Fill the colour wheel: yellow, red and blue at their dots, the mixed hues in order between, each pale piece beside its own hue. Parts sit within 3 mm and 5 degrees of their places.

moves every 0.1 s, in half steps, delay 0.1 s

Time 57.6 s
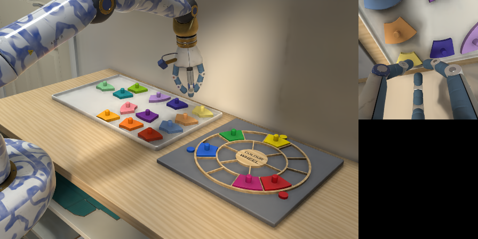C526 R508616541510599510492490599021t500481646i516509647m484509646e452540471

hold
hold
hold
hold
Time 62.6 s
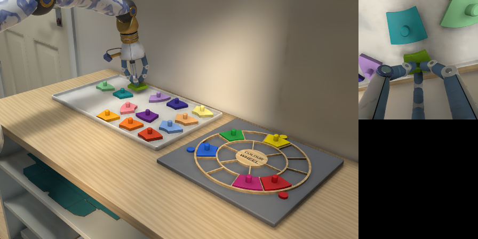C526 R462625584511599511493489599009t500487646i510506645m489507645e408545514

R543448450503468499500
R562472428505454498500
R568490420505448498500t500510495i488493493m512492493
R561496425503452499500t500511494i487492492m513492492
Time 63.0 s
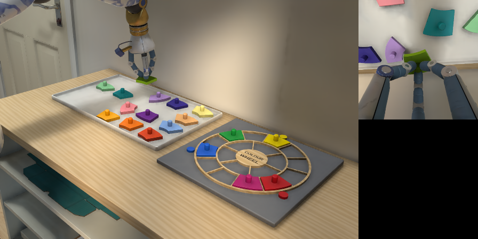C526 R473616572509598517467487594009t500487646i510506645m489506645e413535504

R543500448503466499500t500512493i486492491m514491491
R525502472503482499500
R508500488t500510495i488493493m512492493
Rt500508496i490494494m510493494
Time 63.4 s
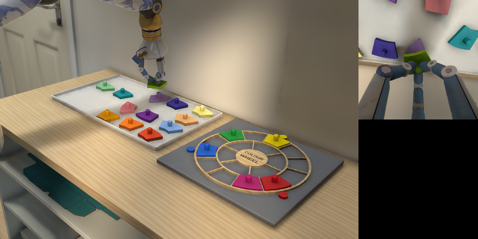C526 R481616563505598521448485584008t500488645i510506645m489506645e420534495

Rm511493494
hold
hold
B500496500
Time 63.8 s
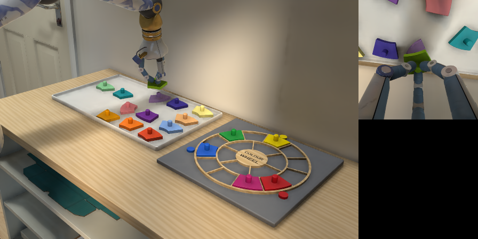C526 R481616562506598521448485584009t500487646i510506645m489506645e420534495

B500489500
B500480500
B500473500
B500466500
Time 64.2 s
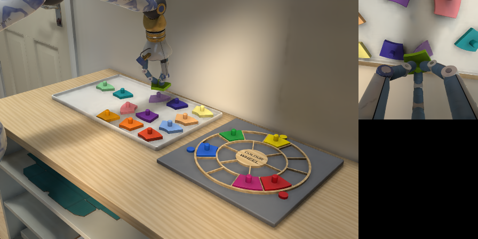C526 R485616558506598521448485584009t500487646i510506645m489506645e423534492

B500460500
B500454500
B500449500
B501445500
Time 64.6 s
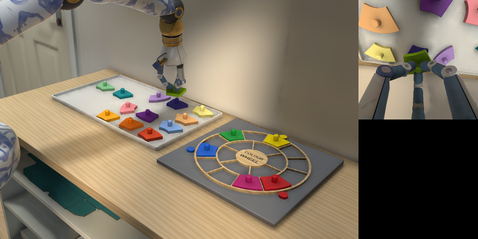C526 R498616546506598521448485584009t500487646i510506645m489506645e436534481

B501442499
Ri491493495m510493494 B500441499
B500440500
B500440500
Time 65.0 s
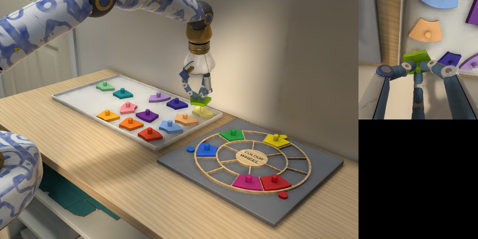C526 R518616529506598521448485584009t500487646i510506645m489506645e454534464

B500442500
B500444500
B500448500
B500452500
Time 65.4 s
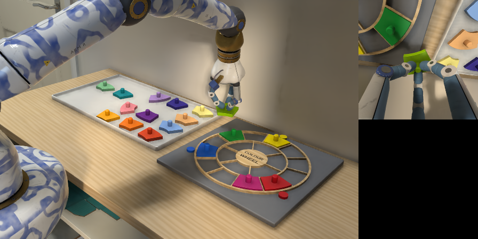C526 R536616512506598521448485584009t500487646i511506646m489506645e473534447

B500458500
B500464500
B500471499
B501478500
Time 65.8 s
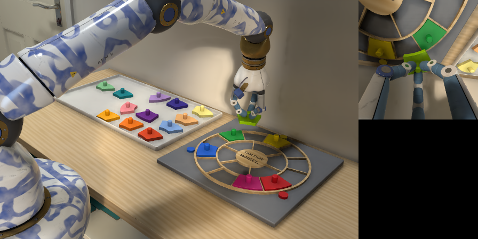C526 R549616500506598521448485584009t500487646i511506646m489506645e487534434

B501486500
hold
hold
hold
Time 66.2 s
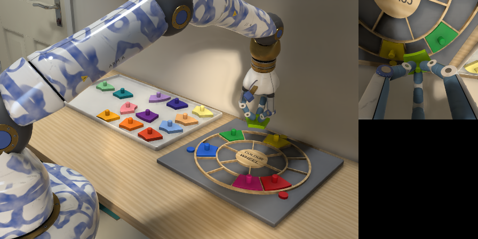C526 R553616497506598521448485584009t500487646i511506646m489506645e492534430

hold
hold
hold
R500504500
R498510499497498501500
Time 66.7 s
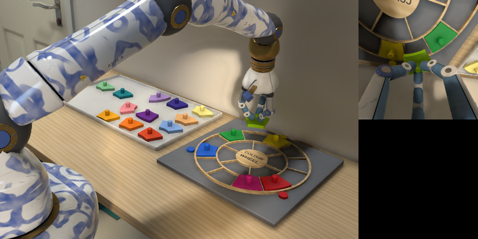C526 R553616497506598521448485584009t500487646i511506646m489506645e492534430

R498518499
R498524499
R499526497498500499500
R501524498
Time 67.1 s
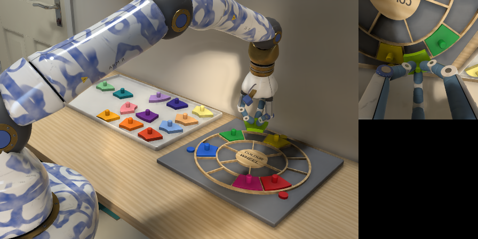C526 R553620497505598519448486584009t500487646i511506646m489506645e493536431

R500514500
hold
hold
Ri491494495m509492495
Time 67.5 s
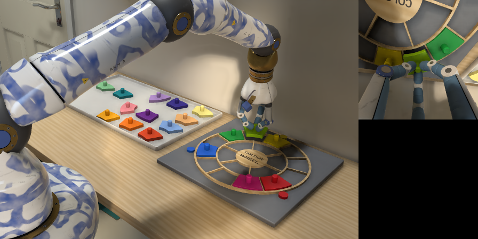C526 R553623497505598519447487584009t500487646i511506646m489506645e493537431

hold
R499500502
hold
hold
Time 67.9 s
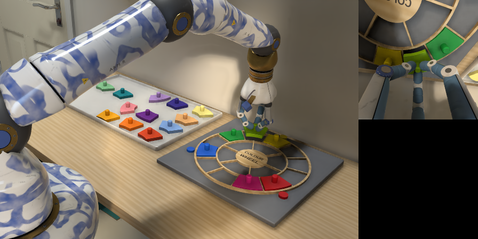C526 R553623497505598519447487584009t500487646i510506646m489506646e493537431

hold
R500504500503498499500
R498510499503496499500i492495495m509493494
R498512495
R499510493498498499500t500506497i494496497m507495496
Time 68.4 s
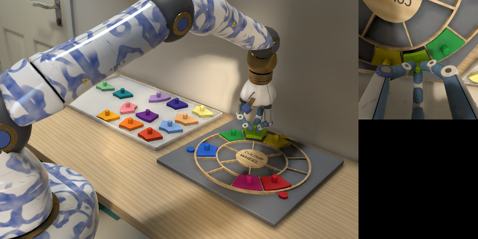C526 R552625497505598520446486583009t500487646i510506646m489506646e493537431

R501508498491500500500t500502499i498499499m502498499
R501508503485500504500t500499500i501500500m499500500
R500506504487500503500t500499500i501501500m499501500
R499504502493500501500t500498500i502501500m498501500
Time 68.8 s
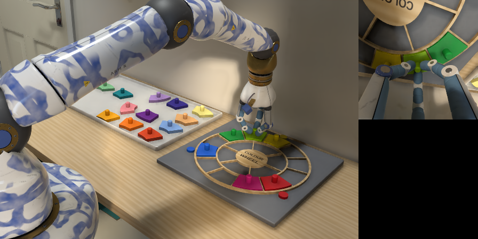C526 R552627497504599513446491584012t500485646i511506646m488506646e493541433

Rt500498500i502501500m498501500
Rt500498500i502501500m498501500
Ri503502500m498501500
R500500500t500498500m498501500
R500498500m498501500
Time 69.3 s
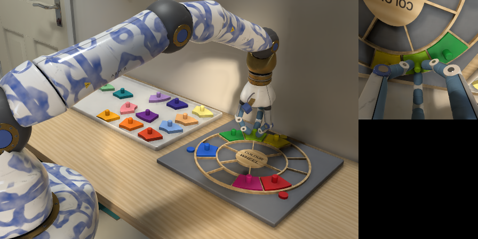C526 R552627497504599511446493584018t500483646i514508646m485508646e493544435

R500488500i501501501
R497474501i501501501
R488458505m500501501
R474448512
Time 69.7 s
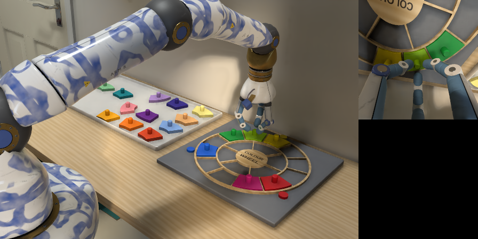C526 R552623497504599511446493584021t500482646i516509647m484509646e493542435

R442462523497500501500
R411484536495500502500
R390496546495500502500
R381498551495500502500
